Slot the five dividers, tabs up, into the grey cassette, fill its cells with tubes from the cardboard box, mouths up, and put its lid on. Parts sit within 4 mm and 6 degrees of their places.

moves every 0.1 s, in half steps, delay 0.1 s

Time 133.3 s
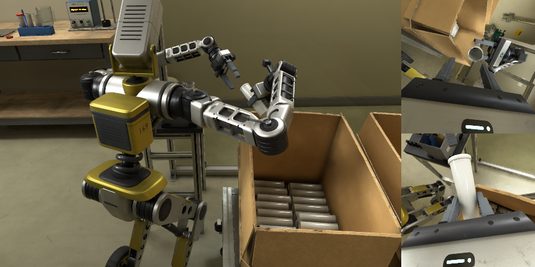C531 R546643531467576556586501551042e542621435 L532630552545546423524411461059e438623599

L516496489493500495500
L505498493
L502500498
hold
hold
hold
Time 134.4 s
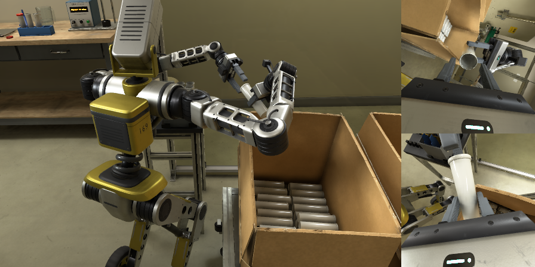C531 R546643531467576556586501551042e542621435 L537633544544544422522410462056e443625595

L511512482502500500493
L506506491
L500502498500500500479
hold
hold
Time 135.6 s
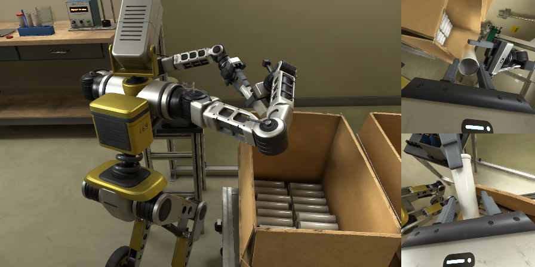C531 R546643531467576556586500551059e542621435 L539634542544545422523411461041e445625593

R523524459500502500500 L480480535
R545536441498510502500 L460468554505498505500
R568544427493522503500 L442460565512498510500e448456540
R588546426489542506500 L423458566522496516500e442438541
R605544433486558510500e476492486 L412462564529494521500e435426535
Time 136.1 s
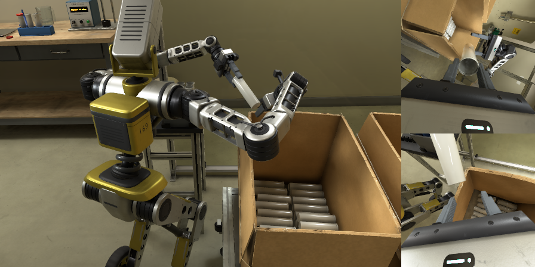C531 R556650519470576557590503543059e533621428 L530628553543550425526413458041e437620600

R613546437484564511500e491492494 L404464562533494522500
R610552438482568511503 L402466562536494525500
R605564444482572511500 L399472563538492527500
R599580448481574513495 L395478565539492529500
R583596458481576513500 L393486566539492529500
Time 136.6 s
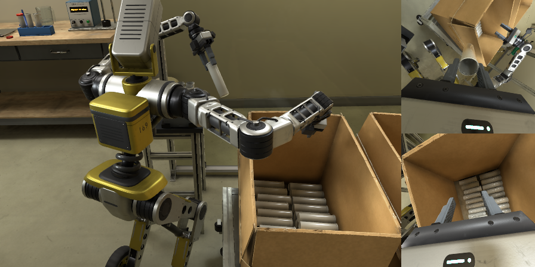C531 R585664502497583555597515482062e531617426 L504618570534579448547438437041e418600607

R566610469482576511496 L392492568539492529500e436450495
R550620480482572511500 L392502568539492529500e434460494
R537626488482568511500 L394510569536492527500e435476499
R528630493482566509500 L399520567530494524500e435490503
R521630494484566509497 L408526563525496519500e437500503
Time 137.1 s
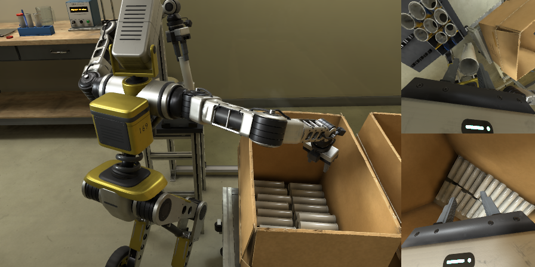C531 R603699493519593531556516419056e545615438 L471617590511598485564482426041e396588607

R519630495486566510500 L428522550520496516500e449502501
R519630495484564509500 L449516536514498511500e464496498
R516628499486556510500 L472510521509498508500e476494496
R512622502488546508500 L486506512
R503600507493528505500 L493502505502500502500
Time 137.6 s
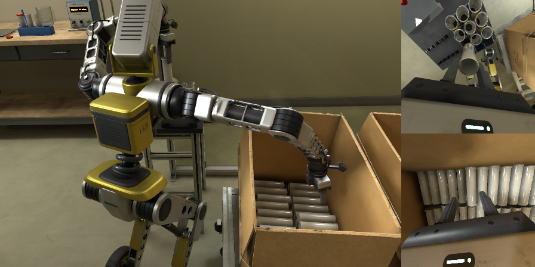C531 R609734491520598505501505400053e560629461 L456622600501600500568499426041e387588606

R496574511498512500500
R496546509
R499526506
R499510504
hold
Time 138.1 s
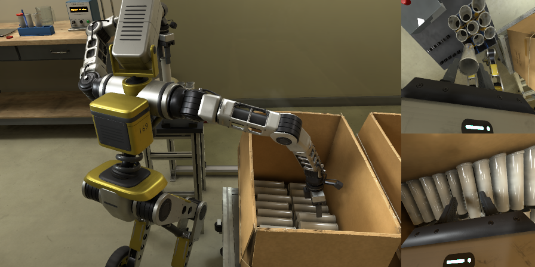C531 R608749492520598501492503400053e562637469 L455622600500600500568500426041e386588606

hold
hold
hold
R500520502 L498526487514500499500
R501536506 L498550477529500499500
R501538508 L497560481523500498500
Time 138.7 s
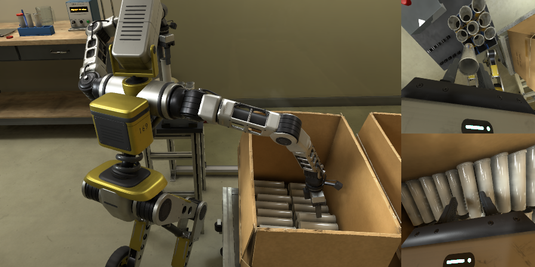C531 R608752493520598502492503400053e562640472 L455626599500600508568506427041e386588606

R501530506 L495560491511500498500
R499526508 L496544499
R499524506 L500522500
R499522504 L501508494
R499516504 L499504492
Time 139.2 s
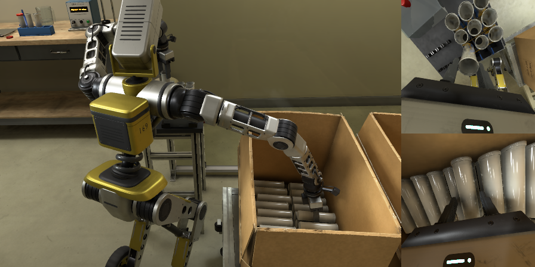C531 R608760495520598502492503400053e560647476 L455637597501599516568511427041e385591608

L500502500494500501500
R500502500500500500475 L502504513486500501500
R501500496 L505504519479500502500
L509504518482500501500e503510505
R499502496 L508514510490500500500
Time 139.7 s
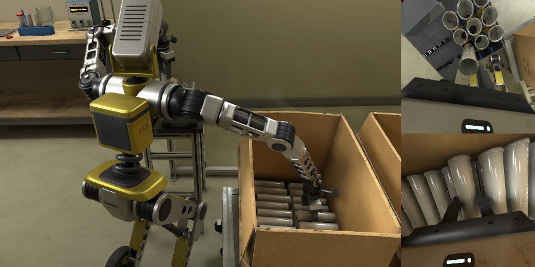C531 R608761495520598502492503400042e560648477 L455638599500600507568505427041e385594609

R498498498 L504526503
R499478496 L500540502
R501450494 L497550504
R495418491 L497558504
R490394488500498502500 L498562502
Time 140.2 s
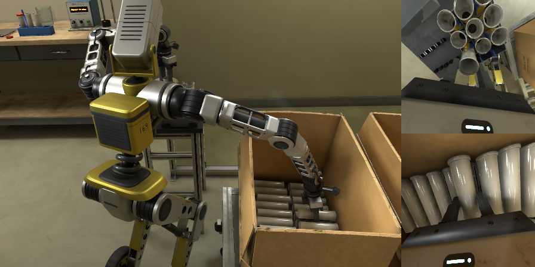C531 R608756494520598501492503400041e561643473 L456647600500600503568502426041e385598610

R486380489502492500500 L498556500
R483376495507482497500 L500548500e501516504
R484376501511462494500 L500534500
R485374505514444492500e441446410 L500520500
R486372508516434491500e432460415 L500508500
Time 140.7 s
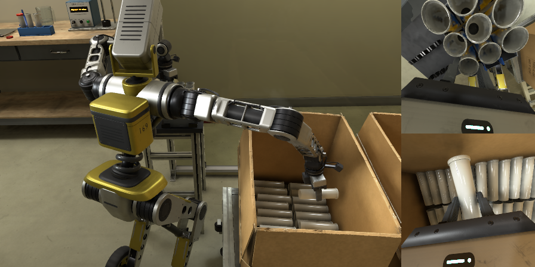C531 R605724492522597509508507401041e555621450 L455661601500600502568502426041e384604612

R484374509516430489500e430476425 L500502500500500500514
R484372511516430489500 L500502500500500500506
R479372515518430489500 L500498500
R468374523518426489500 L500474500
R456380533519426487500 L504450499498500498500
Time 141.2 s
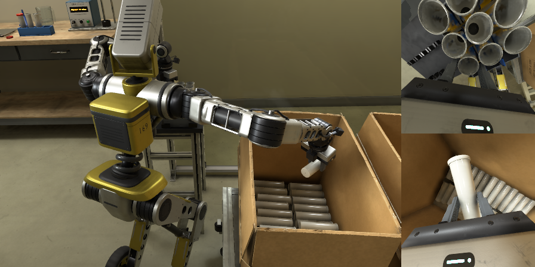C531 R599685494516591539572517432041e535615429 L455661601500600502568502426047e384604612

R439392544519428487500 L527434483491502492500
R425402554518430489500 L557430463480506486503
R414418562516434491500e496520497 L587446442471508481500e553494501
R407432569516440491500e506520503 L608468430464508475504e567506502
R402442574516444493500e511514506 L615476425460508473500
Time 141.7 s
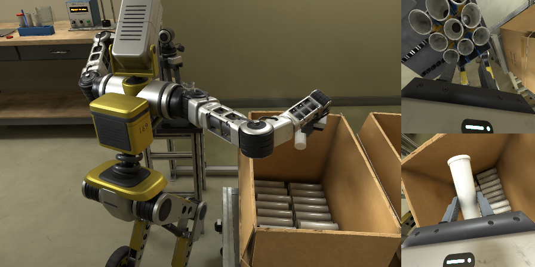C531 R582661506496583555598514486041e531618426 L467646593510599489564485425050e391600611

R399448576514446492500e524514514 L617476423459506470500
R400452574514448492500 L617474425459508470500
R405456568514452492500 L617472425461508471504
R423464555509460495500 L615472425461508471500
R444472541507470497500 L615472425461508471500
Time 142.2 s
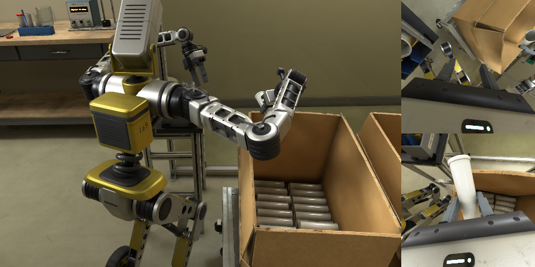C531 R552646527473577557592503539041e539621432 L503638570534579449547439436057e417611610

R465484524507482497500 L613472426460506473500e583550468
R481492513504490499500 L606472431462506473503e582546460
R491496505 L587476444470504476500e568542461
L566484461477502482500e548530468
L539490476486502489500e530518477
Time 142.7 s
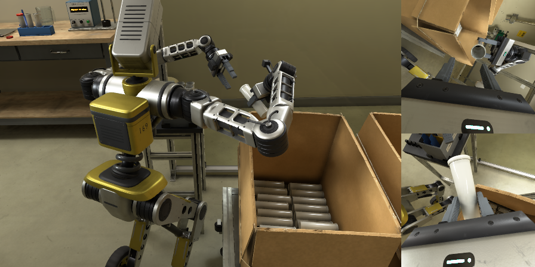C531 R545643531467576556586500550041e542622435 L530630553545549425526413459060e437623600

L521496487493502495500
L509498495496500497500
hold
hold
hold
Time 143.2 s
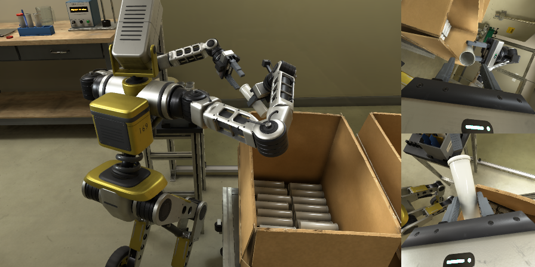C531 R545643531467576556586500550041e542622435 L534629551546543422522410464060e439624598

hold
L504508489
L510516475498500498497
L514520466498500498507
L517522462500500500504
L514516468
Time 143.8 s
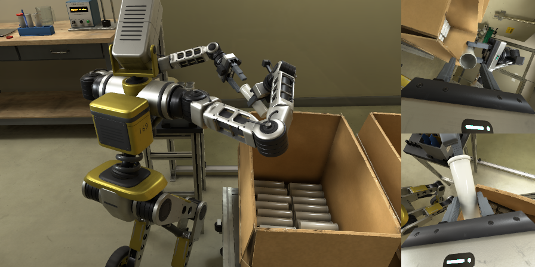C531 R545643531467576556586500550041e542622435 L537633545546542422521409464057e442627596

L512510480500500500495
L506506491
L502502498500500500479
L500500500
hold
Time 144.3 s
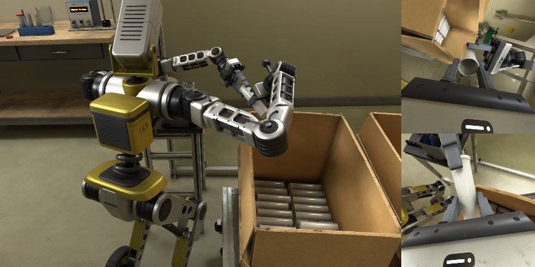C531 R545643531467576556586500550041e542622435 L539635541546542422522409464041e444627594

hold
R500500500500500500517
hold
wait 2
R502502498 L497498504
R511508484 L489490518
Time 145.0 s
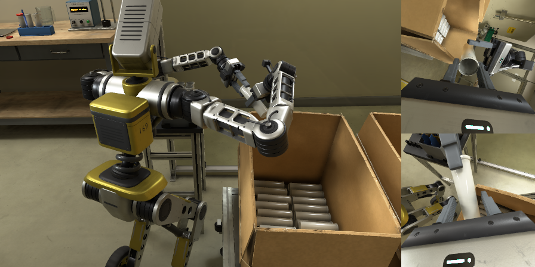C531 R545643531467576556586500550058e542622435 L539635541546542422522409464041e444627594

R523518463 L477478539502500500500
R541530442498508502500 L455464559509498508500e461462536
R559540431495518503500 L433454569522496516500e446430541
R579542431491534505500 L417448569534494524500e445408533
R596542438486550508500 L409448565543492532500e446394517
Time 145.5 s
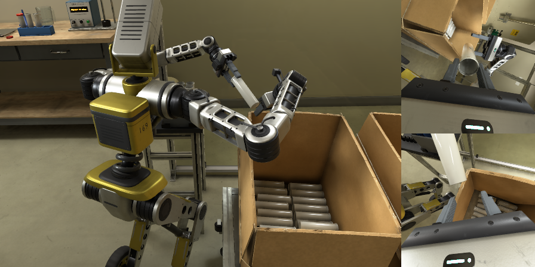C531 R555649520470576557590502544058e534622428 L529627553545551426528414457041e435619601

R604542441484560509500 L408456563549492535500e451392501
R606546442482564509500 L408466561550490537500e457404490
R602554443483564507500 L410478559550490537500e462418485
R595566444482566509503 L411490557548492537500e467430482
R584580448482570509500 L408506563547492535500e459448489
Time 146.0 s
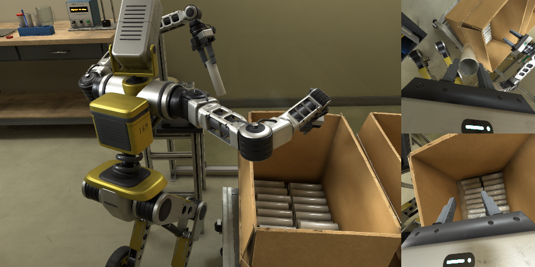C531 R582662503495583555599513490058e531619426 L503616570527588461555453431041e422593602

R571594456482570509500 L405520568545490532500e454464498
R555604463482568509500 L418526561536492527500e459480503
R542612467482564509497 L441524544525496519500e471490505
R531618473484562507500 L465518528514498513500e481496503
R525620476484560507500 L481510515507498507500
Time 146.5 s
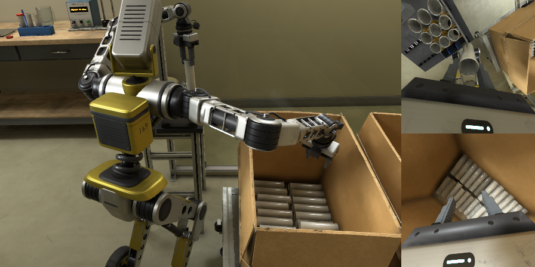C531 R601692490517593534567514427055e539615432 L480621586503600498567497426041e410584602

R520620477484560507500 L493504507
R518620479484560507500 L498502502502500500500
R516620478484560509500
R514620480486558508497
R511618486489548506507
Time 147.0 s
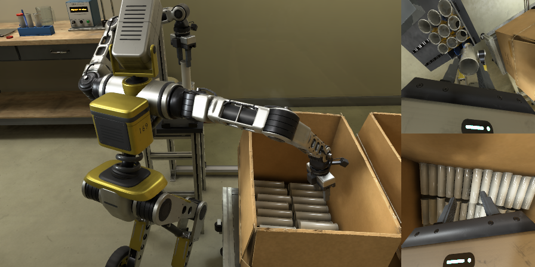C531 R607725483521597508515504401054e555622451 L478622588501600500568500426041e409584602

R505610493491536505500
R502586500493520503500
R497562506
R497538506
R497522504
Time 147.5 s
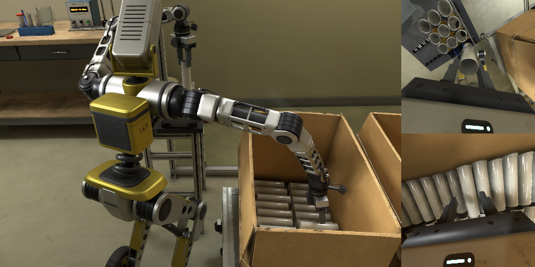C531 R608749482519598497493498400052e561635467 L478622588501600500568500426041e409584602

R499508504
R500502502
hold
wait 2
R500518502 L500522500
R501534504 L502546498
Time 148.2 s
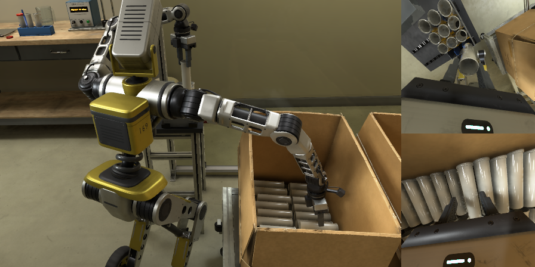C531 R608751482519598497493498400052e561638469 L478623588501600500567500426041e409584602

R501536506 L504554499
R501528506 L503550496
R499524506 L496544497
R499522506 L492536501
R497522504e498518520 L493522505
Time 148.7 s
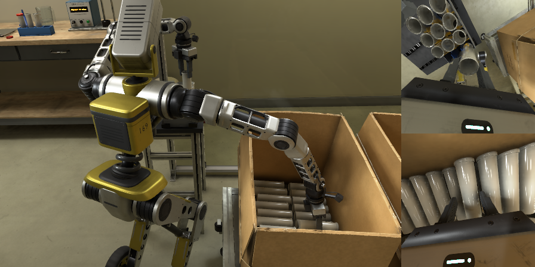C531 R608759484519598497493499400052e561644473 L478635587500600500567500426041e409589605

R497516504 L496510509
R499508504 L499514508
R500504498500500500476 L499526504
R500500498 L500542500e503510505
R501500496 L500552498
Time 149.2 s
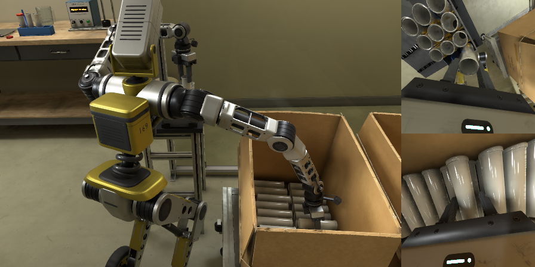C531 R607763484519598497493498400042e560647476 L478642588501600500567499426041e408593607

L503558496
R500496500 L503562496
R500476498 L500556498
R499448494 L500546500
R494416489 L500534500
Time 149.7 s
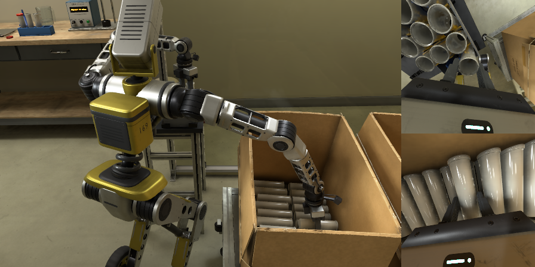C531 R607759483519598497493498400041e561641472 L478658588500600500568500426041e409600609

R488392488 L500520500
R483380491502492500500 L500508498
R484376499507480497500 L500502500500500498514
R486374512511462494500 L500502500500500500506
R488372522514444492500 L500498500500500500500
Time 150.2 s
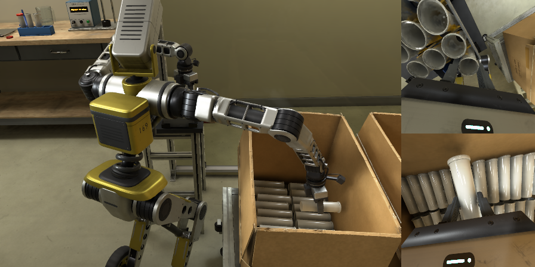C531 R604728482521598503504502400041e552620446 L478662588501600500568500426050e410601610

R489372527516434491500e432472423 L500476500
R489372530518432491500e433484433 L502452498498500498500e495472491
R486370532518430491500e442494449 L523432484489502492500
R482370531518428491500e452504461 L546426470478504486504
R473376538518428489500 L572442450467508478500
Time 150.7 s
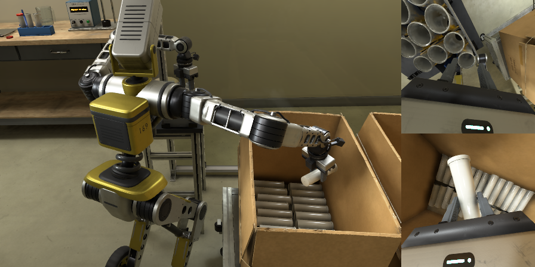C531 R600692489519593531562513423041e535616429 L482650585505600494567492426048e410597608

R459382548520428489500 L592460437459510468500
R441392557518430491500 L601470433453510465500
R428402562518432491500 L602468431451508465505
R417416569518434491500 L602468431451508465500e550556491
R408428573518438491500 L599466432451510465500e556558483
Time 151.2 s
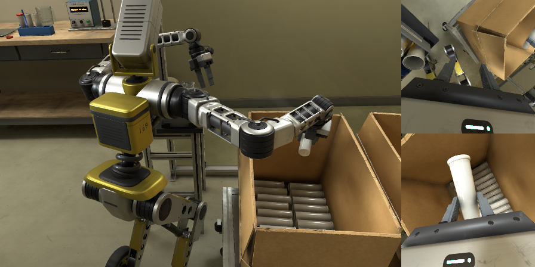C531 R587665502503586551595514473041e531618426 L505640570528587459553450432056e420607608

R401440576516442493500 L597464436453510465500e561562476
R397448575513444494500 L590466441457508468503e558564470
R398452573513446494500 L572474452464506473500e550550470
R402454570513450494500 L553480465473504481500
R419460557511460494500 L532486479484502487500
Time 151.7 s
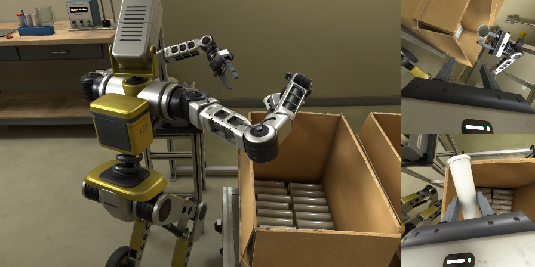C531 R558648523477579557595505531041e538622431 L531630553544549425526413458059e438623599

R440472542509470497500 L516496489491500492500
R463482526506480499500 L507496495496500497500
R481490513504490499500 L502500498
R493496505502496500500
hold
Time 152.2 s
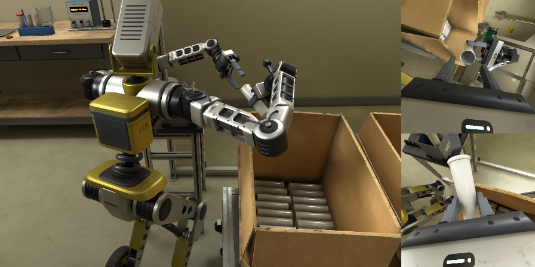C531 R546642531467576556587500550041e542622435 L534629551546543422522410463059e440625598

hold
hold
R500500500
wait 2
L506506489
L510514475498500500497
L516520466498500500507
